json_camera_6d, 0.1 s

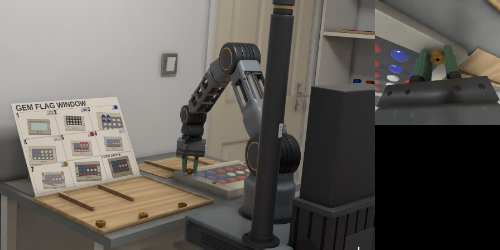R 8 151 1978, -6 98 18, -99 -8 9, 25. Base. Camera 561, 7 -98 -18
{"arm": {"position": [0.008, 0.151, 1.978], "rotation": [-0.100, 0.172, -0.980, -0.993, -0.080, 0.087], "gripper": 0.025}, "base": [0.000, 0.000, 0.000]}

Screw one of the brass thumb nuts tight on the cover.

{"arm": {"position": [0.008, 0.151, 1.979], "rotation": [-0.345, 0.146, -0.927, -0.936, -0.121, 0.329], "gripper": 0.021}, "base": [0.000, 0.000, 0.000]}
